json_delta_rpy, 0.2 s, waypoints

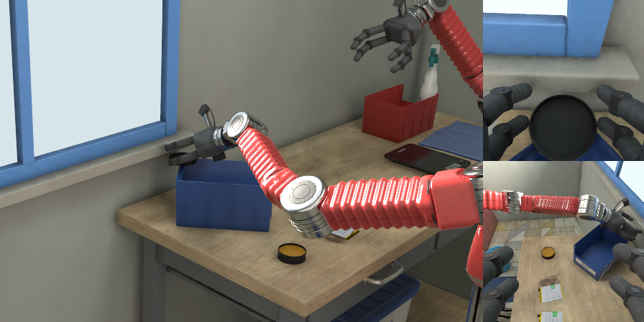R 533 -136 1292, 8 87 -48, 100 -9 2, 96, tips 18 -56 147, 18 56 147, -18 56 147, -18 -56 147. L 859 191 1032, 88 0 -47, 0 -100 0, 62, tips 18 39 146, 18 -38 146, -18 -44 147, -18 44 147. Camera -465 1536 1773, 60 -71 -37, -75 -66 6

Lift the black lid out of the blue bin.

{"right": {"position": {"x": 0.0, "y": 0.1, "z": 0.0}, "rotation": {"roll": 0.0, "pitch": -0.1, "yaw": 0.0}, "thumb": {"thumb_x": 0.0, "thumb_y": -0.2, "thumb_z": 0.0}, "index": {"index_x": 0.0, "index_y": -0.1, "index_z": -0.1}, "middle": {"middle_x": 0.0, "middle_y": -0.1, "middle_z": -0.1}, "ring": {"ring_x": 0.0, "ring_y": 0.1, "ring_z": -0.1}}, "left": {"position": {"x": -0.1, "y": 0.3, "z": -0.2}, "grip": 0.15, "thumb": {"thumb_x": 0.0, "thumb_y": -9.1, "thumb_z": -1.5}, "index": {"index_x": 0.0, "index_y": 18.9, "index_z": -4.7}, "middle": {"middle_x": 0.0, "middle_y": 23.7, "middle_z": -4.9}, "ring": {"ring_x": 0.0, "ring_y": -23.7, "ring_z": -4.9}}}
